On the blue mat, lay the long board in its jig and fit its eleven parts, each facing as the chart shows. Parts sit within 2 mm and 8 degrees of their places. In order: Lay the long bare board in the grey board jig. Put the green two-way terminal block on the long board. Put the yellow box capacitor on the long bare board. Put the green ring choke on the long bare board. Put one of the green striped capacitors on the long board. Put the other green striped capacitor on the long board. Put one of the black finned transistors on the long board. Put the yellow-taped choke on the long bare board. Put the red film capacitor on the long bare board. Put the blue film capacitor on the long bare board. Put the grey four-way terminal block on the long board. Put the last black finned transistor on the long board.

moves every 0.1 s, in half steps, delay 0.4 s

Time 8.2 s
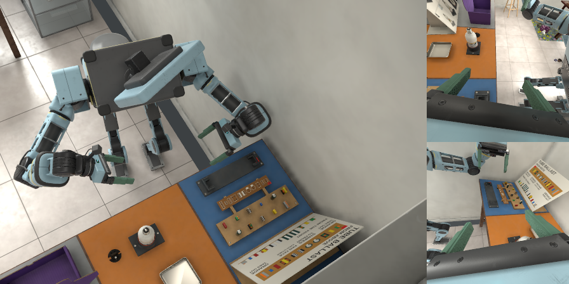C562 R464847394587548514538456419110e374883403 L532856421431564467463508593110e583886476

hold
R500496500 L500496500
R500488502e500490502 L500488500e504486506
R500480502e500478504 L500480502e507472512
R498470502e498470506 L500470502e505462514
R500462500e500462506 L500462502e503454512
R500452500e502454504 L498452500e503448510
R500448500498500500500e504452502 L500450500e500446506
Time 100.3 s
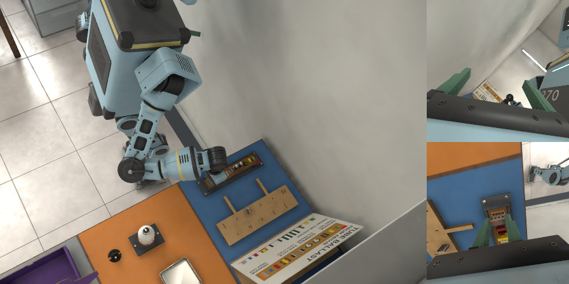C562 R542905411500600500446501584029e467862405 L515859563570451448429446456110e402879575

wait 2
R502504500
R502508500
R502512500
R500512500
R500510500
R500508500
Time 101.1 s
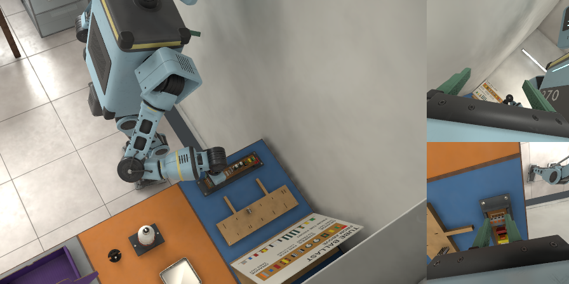C562 R542906411500600499447501585029e466863405 L515859563570451448429446455110e402879575

R500506500
R500506500
hold
hold
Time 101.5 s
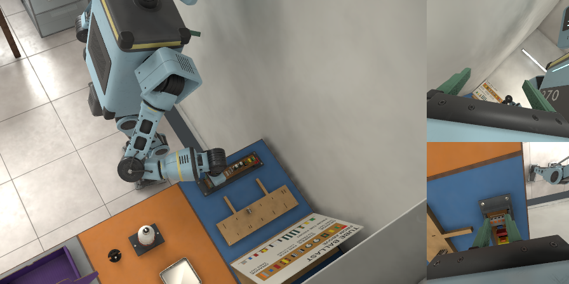C562 R543908411500600499447501585029e466863406 L515859563570451448429446455110e402879575

R500502500
R500500500
hold
hold
R500502500
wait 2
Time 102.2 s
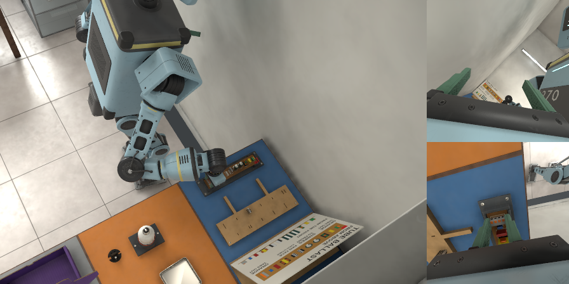C562 R543909411500600499447501585029e466863406 L515859563570451448429446456110e402879575

R498502500
R500504498
R500504498500500502500
R500504500
hold
R500506500
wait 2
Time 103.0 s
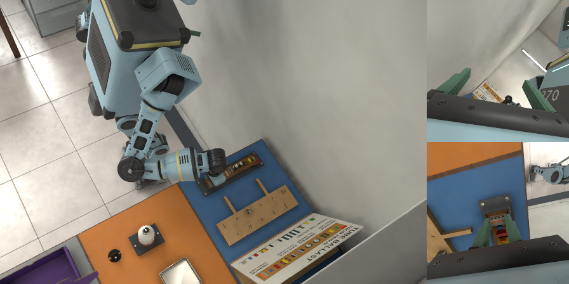C562 R543909411500600499447501585029e466863406 L515859563570451448429446456110e402879575

hold
R500502500
R500500500
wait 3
R500502500
R498502500
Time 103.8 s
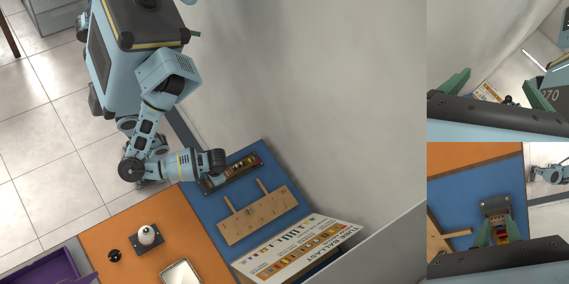C562 R543909411499600499447500585029e466863406 L515859563570451448429446455110e402879575

hold
R500504498
hold
R502504500
R502502502
hold
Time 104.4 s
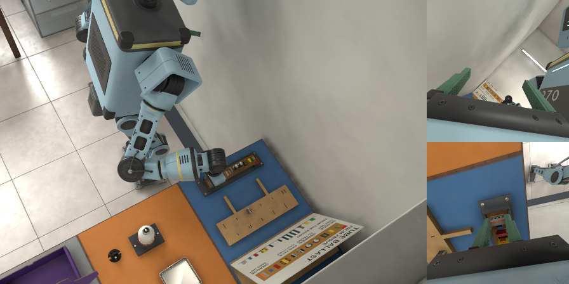C562 R542909411500600499447501585029e466863406 L515859563570451448429446456110e402879575

R502500500
hold
R500502500
hold
hold
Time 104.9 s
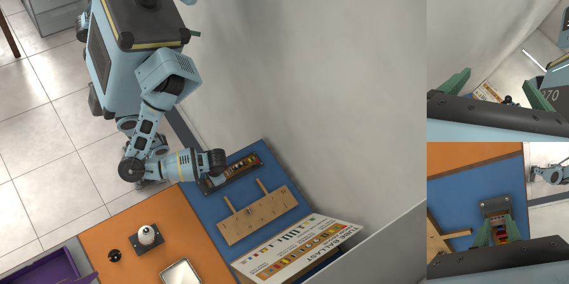C562 R543909411499600499447500585029e467863406 L515859563570451448429446456110e402879575

hold
R500504500
R500506500
hold
R500504502500500500510
hold
R500502500
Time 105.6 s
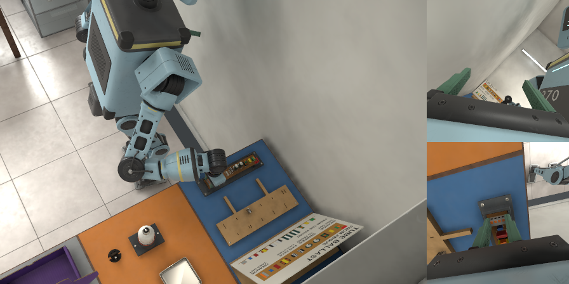C562 R543910411499600499447501585029e466863406 L515859563570451448429446455110e402879575

hold
R500498500
R502482498
R509468491
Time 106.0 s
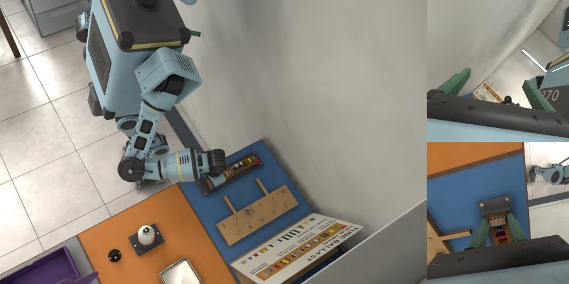C562 R543910411500600499447501585039e466864406 L515859563570451448429446456110e402879575

R538472474
R567488454
R585498443
R588500440500500500496
R586500438
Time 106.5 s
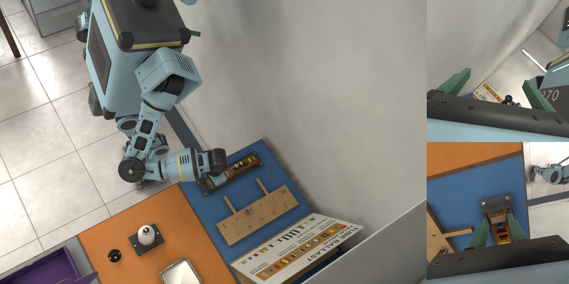C562 R543907411500600499447501585039e467863405 L515859563570451448429446456110e402879575

R586500438
R586502440
R581502445
R562506458
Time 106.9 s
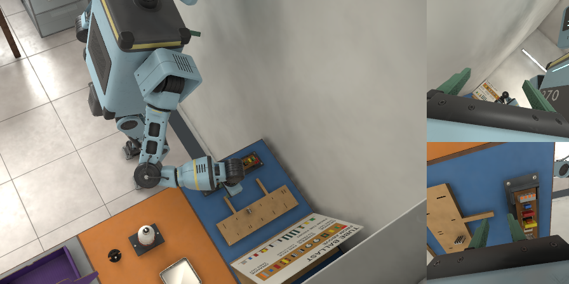C562 R560905399499600500447500585038e484862399 L515859563570451448429446455110e402879575

R538508474
R517506487
R506502496
hold
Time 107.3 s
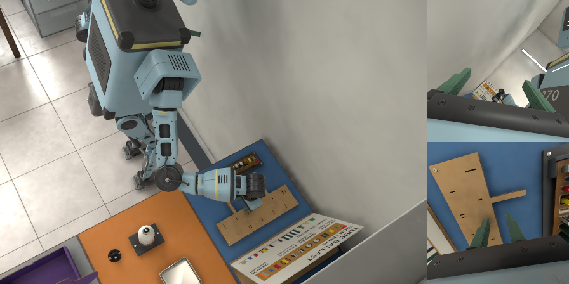C562 R578905386499600500447500585035e502856395 L515859563570451448429446455110e402879575

hold
hold
hold
R498508500
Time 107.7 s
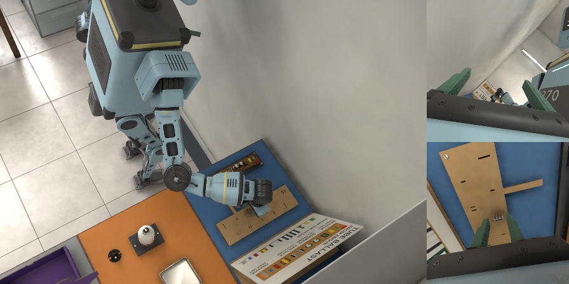C562 R583906382499600499447500585035e508854395 L515859563570451448429446456110e402879575

R498516502
R500520500
R502518500
R500514500
R500508500500498498494
hold
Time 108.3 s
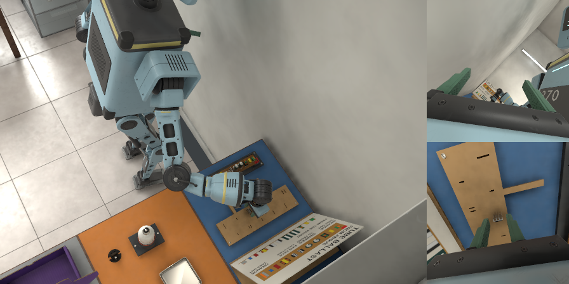C562 R583908382499600499447500585035e507855395 L515859563570451448429446456110e402879575

R500502500500500500500
hold
R500500500500500500471
hold
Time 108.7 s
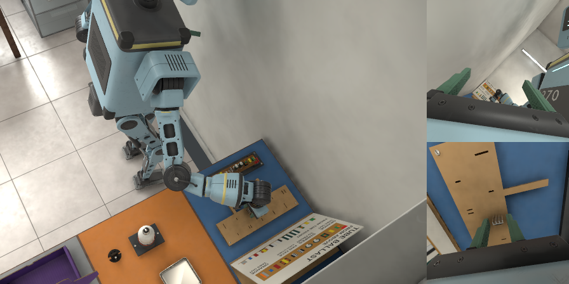C562 R583911382500600499447501585029e507856396 L515859563570451448429446455110e402879575

hold
hold
R500498500
R500484500500496500500
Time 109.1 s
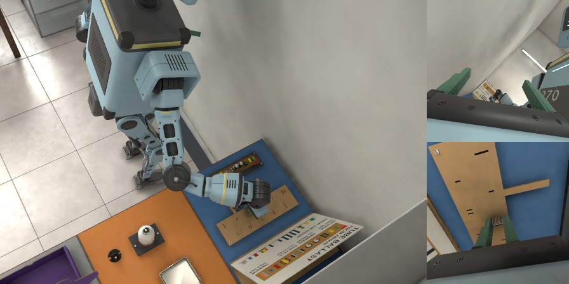C562 R583912382500600499447501585019e507856396 L515859563570451448429446455110e402879575

R498472504500486500500
R489470517500460500500
R482478531500436500500
R478486537500420500500
R476492540500412500500
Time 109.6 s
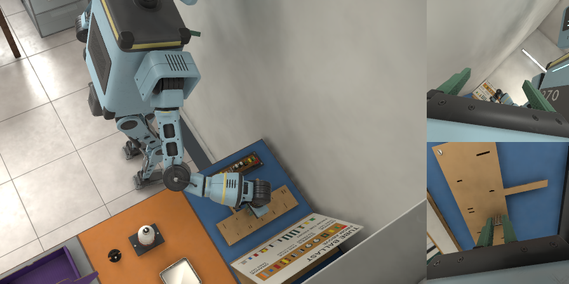C562 R583909382500600499444501583018e507856396 L515859563570451448429446455110e402879575

R477494542500408500500
R477494542500408502500
R479494541502408502500
R476496540502408500500
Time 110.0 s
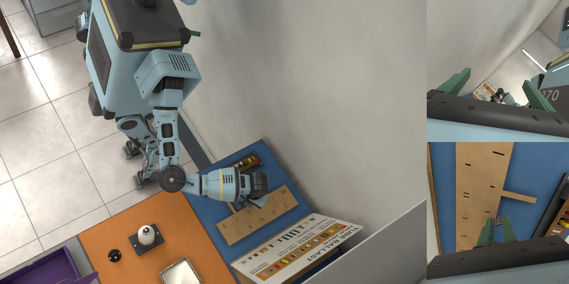C562 R579905389501600499411501546018e503852392 L515859563570451448429446456110e402879575

R476496540500410500500
R476494540500410500500
R477494542500408500500
R478494539500408500500
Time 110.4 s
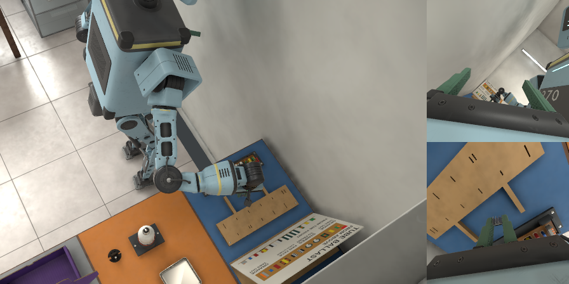C562 R575904398500600499402500478018e498847389 L515859563570451448429446456110e402879575

R478494539500408500500
R476494540500408500500
R477494542500410500500
R477496542500410500500
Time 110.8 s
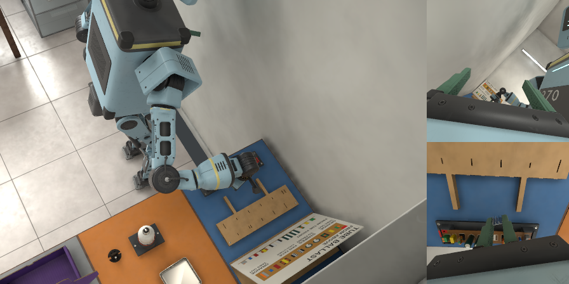C562 R569903407501600499439500421018e495842386 L515859563570451448429446456110e402879575

R478496539500414502500
R480500535500424502500
R486512525502446500500
R493520510502470500500
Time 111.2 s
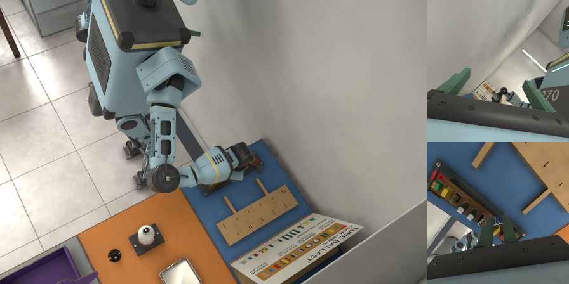C562 R565901416502600499503499400018e495837384 L515859563570451448429446456110e402879575

R498514502500486500500
R500506500
hold
hold
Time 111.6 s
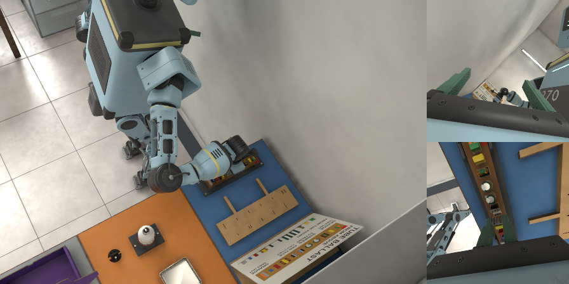C562 R561903423501600500550499414018e496833383 L515859563570451448429446456110e402879575

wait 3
R500504500
R502508500
R502512500
R500512500
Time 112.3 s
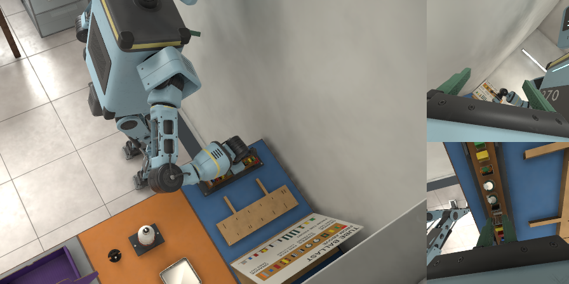C562 R561904423501600499554499416018e497833383 L515859563570451448429446455110e402879575

R500510500
R500506500
R500506500
R500506500e506492498
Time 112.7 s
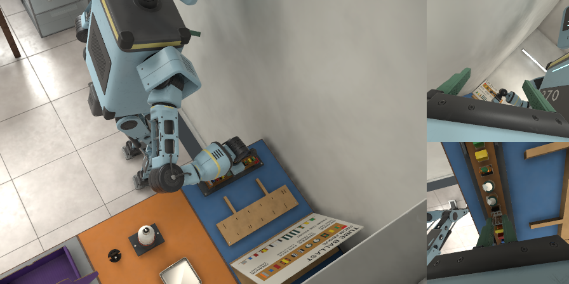C562 R561906423501600499553499415018e497833383 L515859563570451448429446455110e402879575

Re504492498
hold
hold
R498506498500502502500
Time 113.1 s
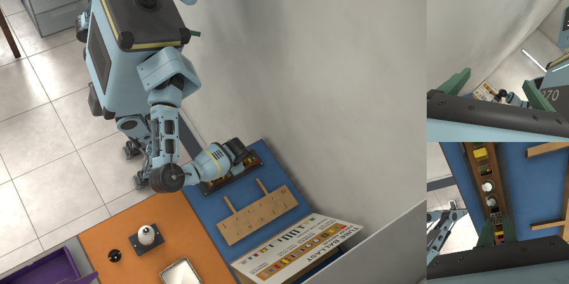C562 R561907423501600499553499415018e498833383 L515859563570451448429446456110e402879575

hold
R500504500
R498502500500500500500
R498498498
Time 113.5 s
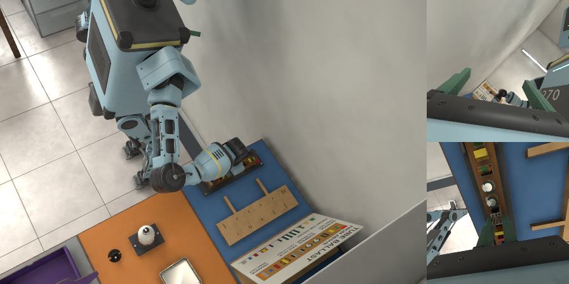C562 R561907423501600499554499416018e498832383 L515859563570451448429446456110e402879575

hold
R500500500
R500502500
R500502500
R500502500
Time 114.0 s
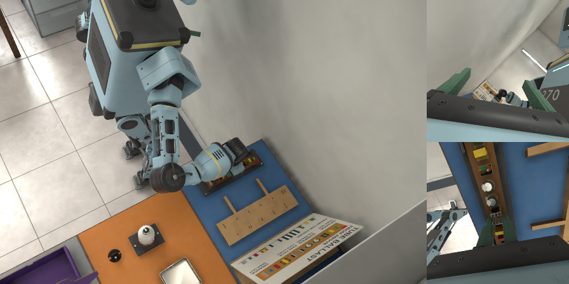C562 R561907423501600500553499415018e498832383 L515859563570451448429446456110e402879575

hold
hold
R502500500
hold
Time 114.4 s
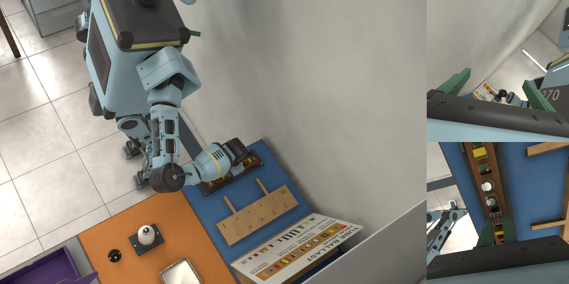C562 R561908423501600500553499415018e498832383 L515859563570451448429446455110e402879575

R500502502
hold
hold
R500500500
hold
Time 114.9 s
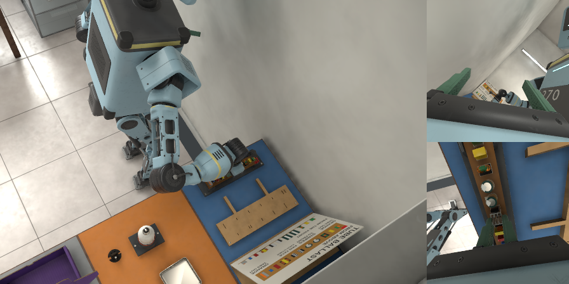C562 R561908423501600500553499415018e498832383 L515859563570451448429446456110e402879575

hold
R500504500
R500506500
hold
R500502500500500500510
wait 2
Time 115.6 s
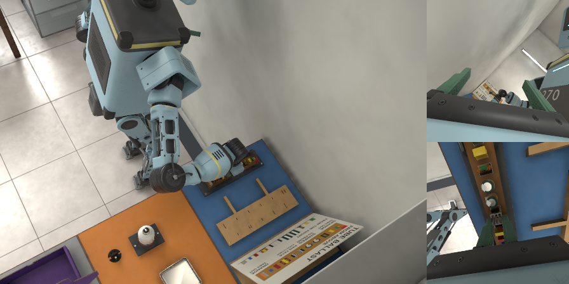C562 R561909423501600500553499415018e498832383 L515859563570451448429446455110e402879575

hold
R500498500
R500486500
R500470498500500500512
